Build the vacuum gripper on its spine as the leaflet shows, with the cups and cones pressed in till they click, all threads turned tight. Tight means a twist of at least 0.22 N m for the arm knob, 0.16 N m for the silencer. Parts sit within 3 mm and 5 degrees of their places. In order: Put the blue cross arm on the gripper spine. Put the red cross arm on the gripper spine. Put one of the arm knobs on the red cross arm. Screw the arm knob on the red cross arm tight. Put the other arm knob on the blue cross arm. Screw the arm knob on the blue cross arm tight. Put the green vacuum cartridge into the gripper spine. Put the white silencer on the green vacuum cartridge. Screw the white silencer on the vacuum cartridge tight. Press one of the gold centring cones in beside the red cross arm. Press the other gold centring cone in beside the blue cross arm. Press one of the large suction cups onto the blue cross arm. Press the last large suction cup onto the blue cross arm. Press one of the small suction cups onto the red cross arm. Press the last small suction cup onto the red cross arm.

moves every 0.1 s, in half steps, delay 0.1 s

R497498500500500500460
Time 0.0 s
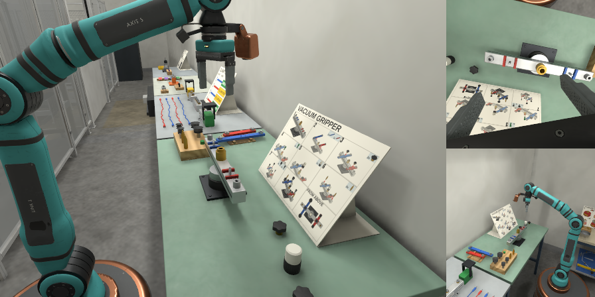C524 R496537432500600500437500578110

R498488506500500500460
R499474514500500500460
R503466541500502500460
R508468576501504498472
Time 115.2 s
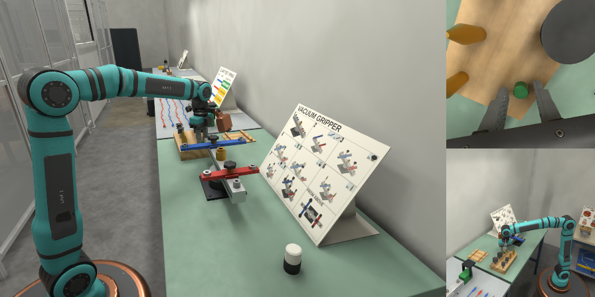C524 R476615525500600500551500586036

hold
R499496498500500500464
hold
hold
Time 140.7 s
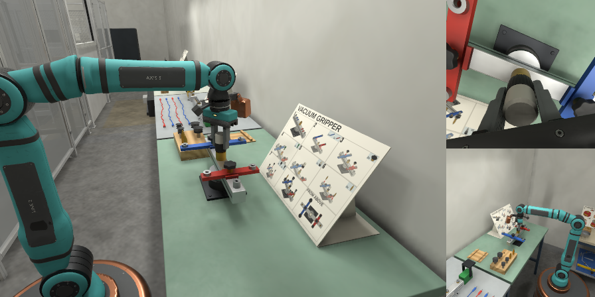C524 R499588453500600500430500572037

R497498498500638500500
R496498499500638500500
R496498499500638500500
R496498498500638500500
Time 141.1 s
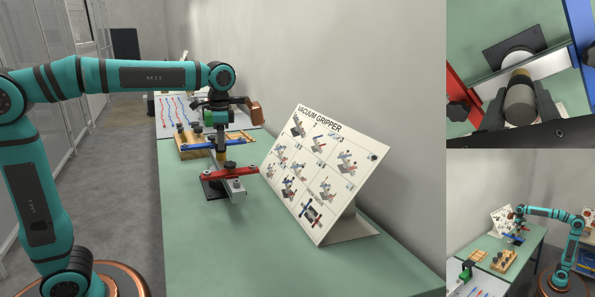C524 R499588453500600500504500600037

R496498499500638500500
R496498500500636500500
R497498500500636500500
R496498499500638500500
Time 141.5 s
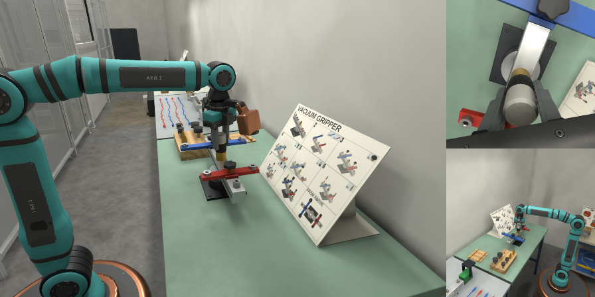C524 R499588453500600500576500566037

R496498500500638500500
R496498499500638500500
R496498500500638500500
R496498500500638500500
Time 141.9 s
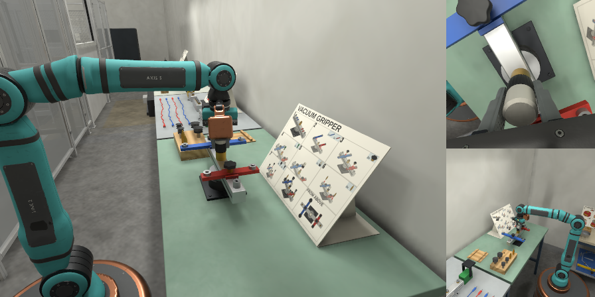C524 R499589453500600500600500490037

R497498499500630500500
R497498499500592500500
R497496500500548500500
hold
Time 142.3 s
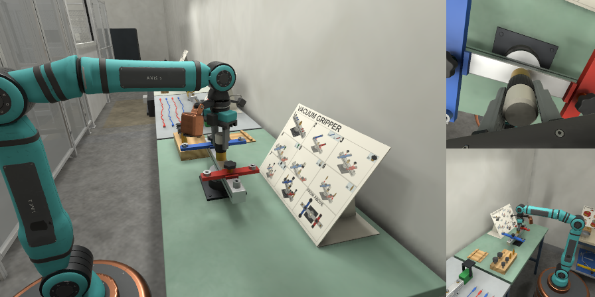C524 R498589453500600500566500425037

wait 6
R496494499
hold
hold
R496494499500500500512
hold
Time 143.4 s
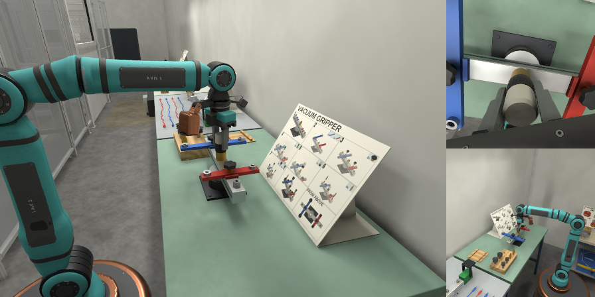C524 R498589453500600500561500421037

hold
hold
R500500500500476500500
R498498499500434500500
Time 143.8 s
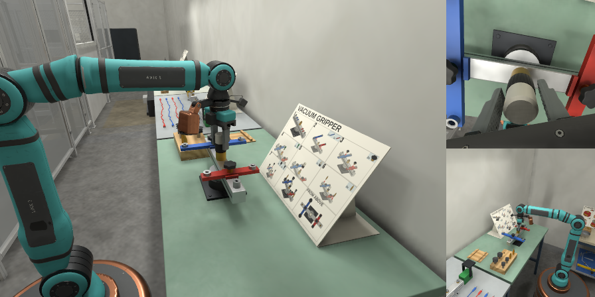C524 R498588453500600500561500421049

R497498500501392498500
R497498500501370499500
R497498500499362498500
R497498499499362498500
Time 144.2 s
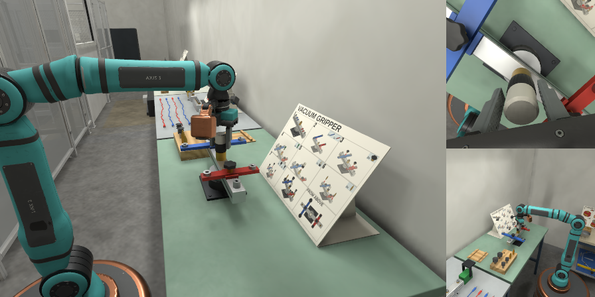C524 R498588453500600501595500469049

R498498500500362498500
R498498500500362500500
R498498500500362500500
R498498499500362500500
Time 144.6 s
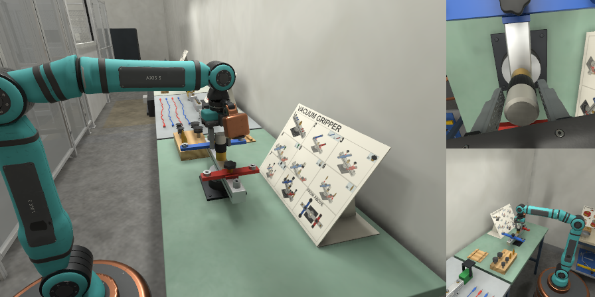C524 R498588453500600500587500549049

R497496500501362498500
R497496500501362499500
R497498499502362499500
R497498499500364500500
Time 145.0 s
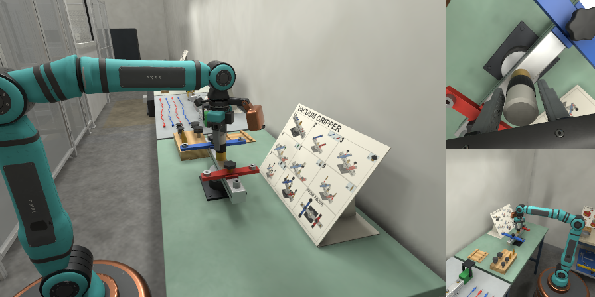C524 R498588453500600500524500597049

R498498498500364498500
R498498500500362498500
R498498499502362499500
R498498499500362500500
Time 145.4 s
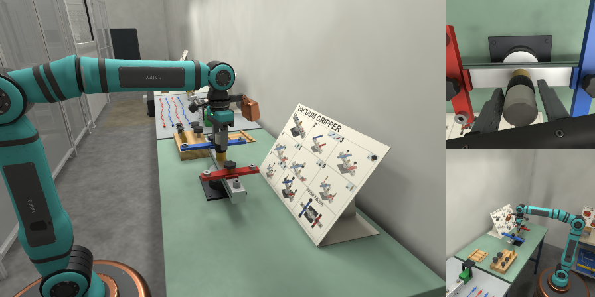C524 R498588453500600500446501584049

R498498499500362500500
R497498500500362500500
R497498499500362500500
R498498499500364500500
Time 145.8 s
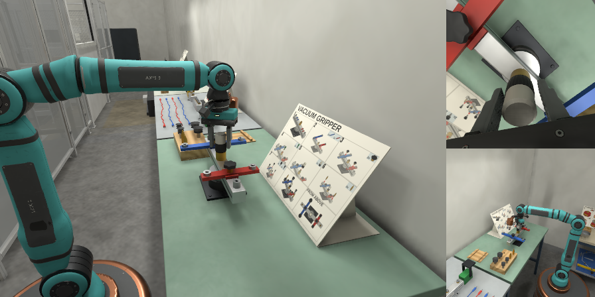C524 R498588453500600500402501519049

R498496500500364500500
R498496500500362502500
R498498499499362502500
R498498499499362502500
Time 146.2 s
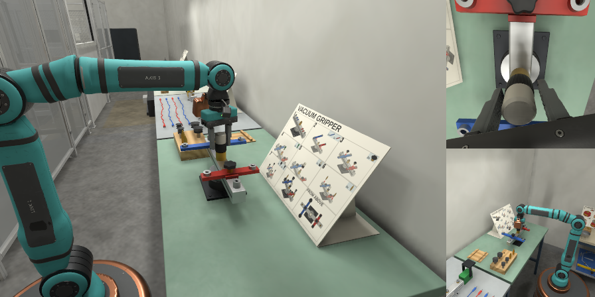C524 R498588453500600500419500442049

R499498499500362500500
R497498500500362500500
R498498501500386500500
R498498500500430500500
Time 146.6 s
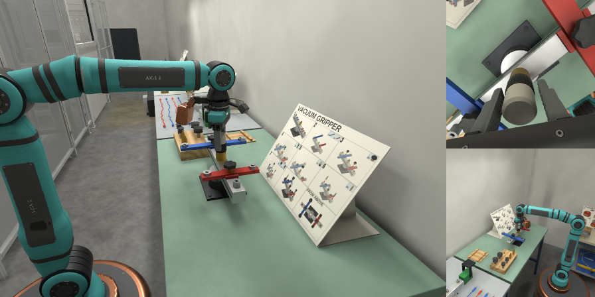C524 R498588453500600500487500401049

hold
hold
hold
hold
hold
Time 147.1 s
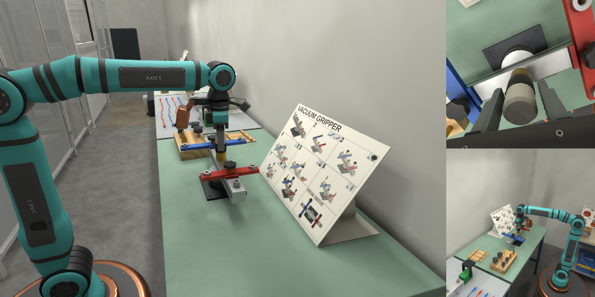C524 R498588453500600500507500400049

hold
hold
R498500500
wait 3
R498496500500500500460
R498496500500500500460
